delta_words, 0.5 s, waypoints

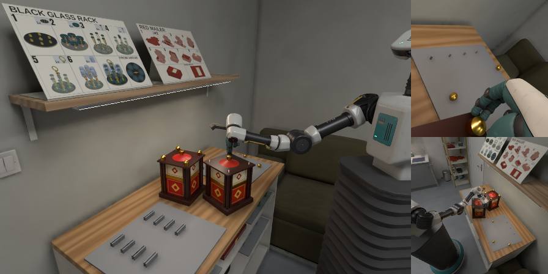R 131 487 1145, 1 100 0, 10 0 100, 29, tips 15 25 125, 24 69 126, 6 69 126, -10 41 63, -22 40 57. Base. Camera 724, 0 33 94, 100 0 0

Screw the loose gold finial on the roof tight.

R away 1 ccw 58 open 1t500500500i501500500m500500500r500500503l501500502 B500500500
